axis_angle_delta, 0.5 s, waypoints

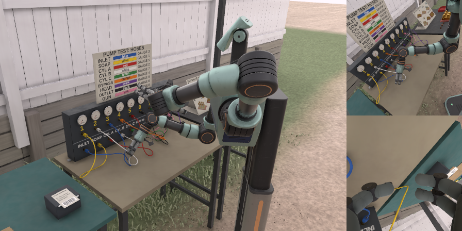R 540 -163 126, 49 43 -75, -6 88 47, 28, tips 0 -23 130, 12 22 131, -12 22 130. L 353 100 553, 4 -94 -34, -91 11 -40, 126, tips 0 102 126, 12 -103 129, -12 -103 129. Base. Camera 299 1175 981, 1 -91 -42, -100 -2 3

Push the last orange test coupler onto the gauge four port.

right position: 0.1 -0.1 0.0; thumb: 0.0 0.0 0.0; index: 0.0 0.1 0.0; middle: 0.0 0.1 0.0
left position: 0.0 0.0 0.0; thumb: 0.0 0.0 0.0; index: 0.0 0.0 0.0; middle: 0.0 0.0 0.0
base: 0.0 0.0 0.0
